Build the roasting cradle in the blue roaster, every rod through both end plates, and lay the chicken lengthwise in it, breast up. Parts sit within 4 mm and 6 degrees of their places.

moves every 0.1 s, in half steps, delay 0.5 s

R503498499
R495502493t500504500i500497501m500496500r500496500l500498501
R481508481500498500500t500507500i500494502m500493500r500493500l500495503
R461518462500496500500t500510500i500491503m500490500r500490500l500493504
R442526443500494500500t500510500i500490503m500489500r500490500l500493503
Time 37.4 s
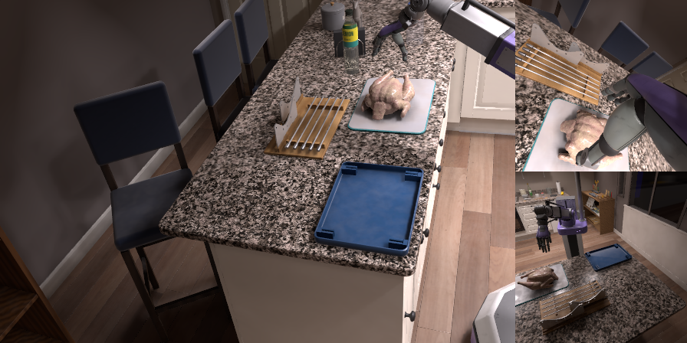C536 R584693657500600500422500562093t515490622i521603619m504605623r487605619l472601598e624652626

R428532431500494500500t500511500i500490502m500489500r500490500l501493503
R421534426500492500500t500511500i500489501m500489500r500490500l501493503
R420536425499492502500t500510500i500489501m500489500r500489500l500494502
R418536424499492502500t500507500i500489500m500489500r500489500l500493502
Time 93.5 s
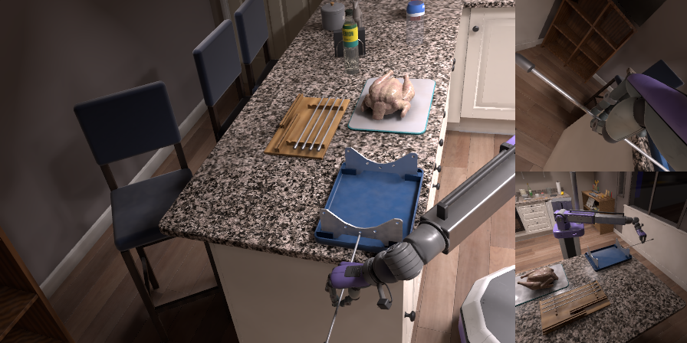C536 R510753450482598511409479535002t515539622i524556621m506556623r492529568l483531561e567708454

hold
hold
R508498520
R516498540
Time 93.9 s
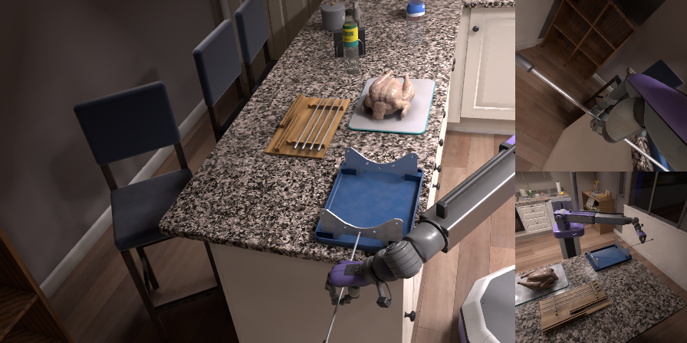C536 R510754451482598511409479535002t515539622i524556621m506556623r492529568l483531561e567708455

R526498563502500501500
R531500575504500500500
R536502584508500497500
R536504588512500495500
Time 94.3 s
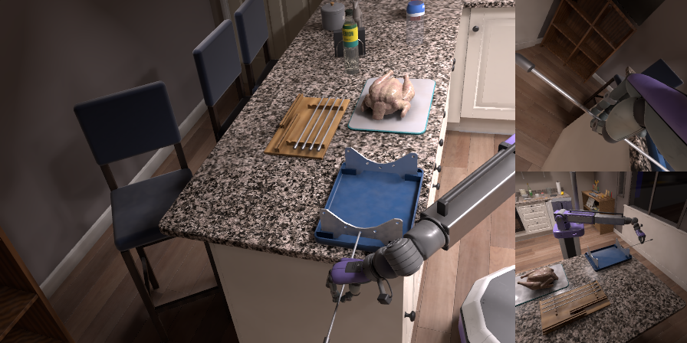C536 R511754453482598511409479535002t515539622i524556621m506556623r492529568l483531561e568708457

R536506591514500494500
R537506589515500492500
R537506589515500492500
R536506588514500494500
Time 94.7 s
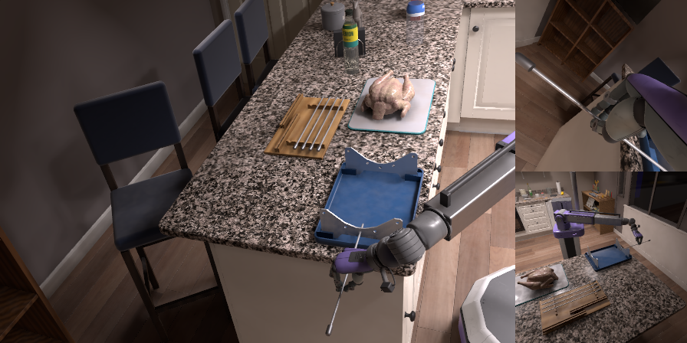C536 R516754465482598512409478534002t515539622i524556621m506556623r492529568l483531561e574709469

R529506571513500496500
R522504554512502495500
R513502531514502494500
R507502517514500494500
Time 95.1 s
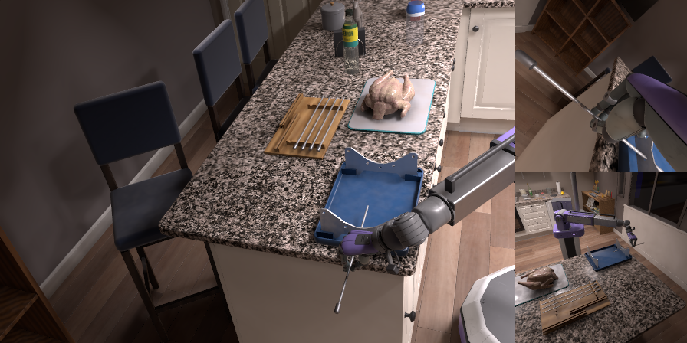C536 R523755483486597521408479532002t515539622i524556621m506556623r492529568l483531561e579710482

R503502504511500497500i500498499m500495497
R502500501505500498500t501506498i500499500m500496498
Rt500502500i500499500m500499500r500500499
Rt500499500i499500500m500501500r500500501l499500500
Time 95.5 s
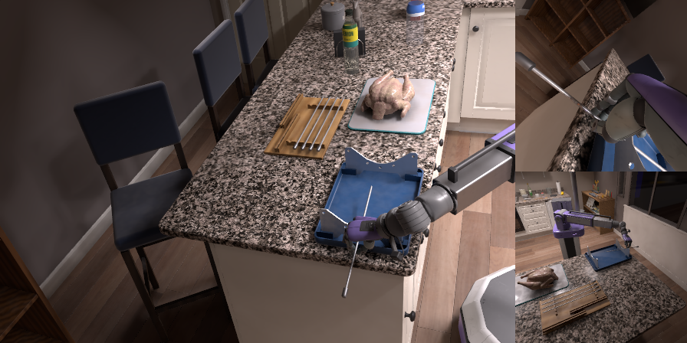C536 R528757496489595529407480531002t515539622i524556621m506556623r492529568l483531561e583711489

Rr499500500l499500500
Rt500499499i500501500m500501500r500500499l501500500
Rm500501500r500500499l501500500
Rt500497500i500503501m500503500
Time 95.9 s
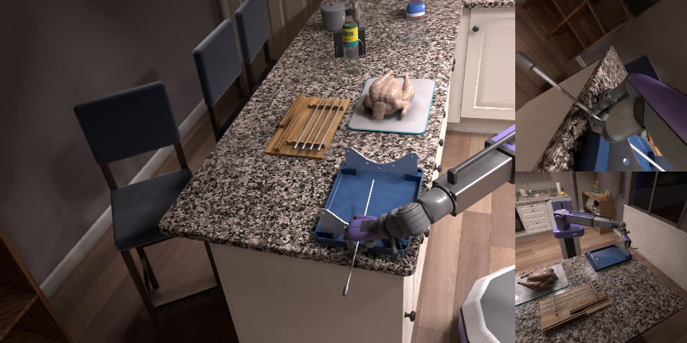C536 R528757497491593535407480529002t515539622i524556622m506556623r492529568l483531561e582712487

Rt500495500i500506501m500506500r500501503l500500502
Ri500505501r500500504l500501504
Rt500498500r499500505l500501505
Rr499500504l500501505
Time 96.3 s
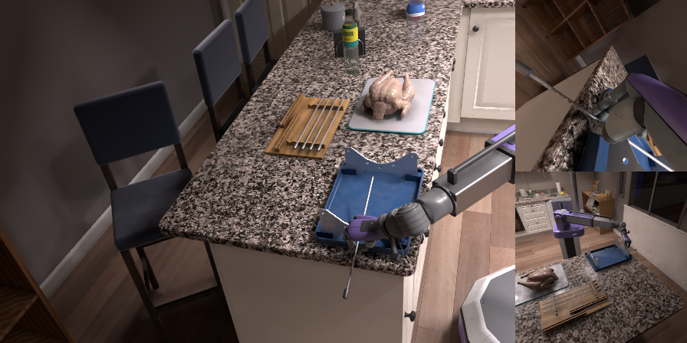C536 R528757497491593535407480529005t515537622i524557622m506557623r492529569l482531561e582712487

Rl500501504
Rr500501502
Rr500501502l500501502
Rr500501502l500501502
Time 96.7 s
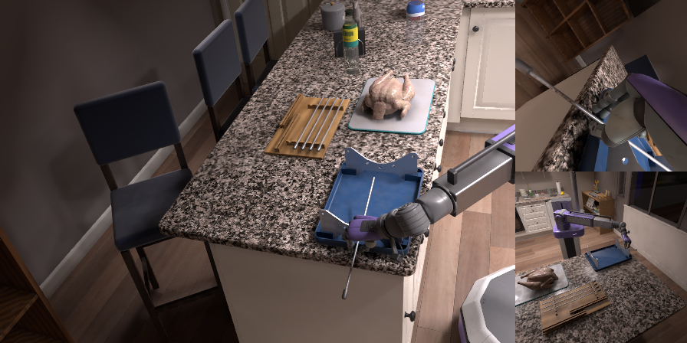C536 R528757497491593535407480529015t515533622i524563623m506563623r492529572l482531564e582712487

Rr500501501
Rl500500502
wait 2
R502484496
R503466490
R505448487
R505436491
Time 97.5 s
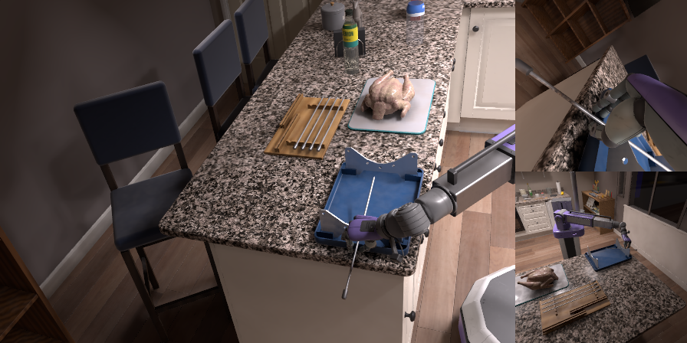C536 R528757497491593535407480529016t515532622i524563623m506563623r491531578l482532570e582712487

R502418501
R500400513
R507396535
R516406556
R529430578
